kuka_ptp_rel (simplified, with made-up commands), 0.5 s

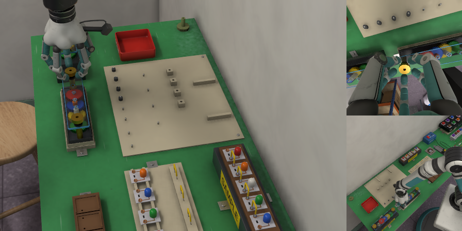R joints -19 18 128 0 33 -163, 442 135 86, 0 0 -100, -100 -5 0, 37, tips 0 -27 146, 25 -8 146, 15 22 146, -16 21 146, -25 -8 146. Torso joints 668. Base. Camera 64 -922 904, 41 63 -66, 85 -53 1

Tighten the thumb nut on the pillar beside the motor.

PTP_REL {A1 -0.14, A2 0.18, A3 -0.17, A4 -0.13, A5 0.24, A6 0.74}
GRIP(27.9)
SET_thumb({thumb_x 0.0, thumb_y 5.0, thumb_z 0.0})
SET_index({index_x -3.7, index_y 0.8, index_z 0.2})
SET_middle({middle_x -2.0, middle_y -4.2, middle_z 0.0})
SET_ring({ring_x 3.0, ring_y -3.8, ring_z 0.0})
SET_little({little_x 3.8, little_y 2.1, little_z 0.0})
